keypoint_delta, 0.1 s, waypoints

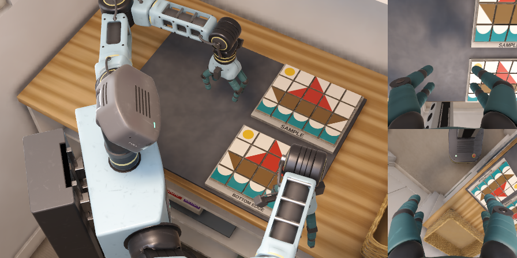R 167 1175 550, 0 100 0, -24 0 97, 112, tips 19 -66 131, 19 66 131, -19 66 131, -19 -66 131. L 37 1348 1037, 0 100 0, 85 0 -53, 69, tips 18 42 130, 19 -43 131, -19 -43 131, -19 43 131. Base. Camera 1509, -3 83 55, 100 4 0

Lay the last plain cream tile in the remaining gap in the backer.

R500500500500500500500500500 L498500502502500499495499504t500500500i500500500m500500500r500500500 B500501500
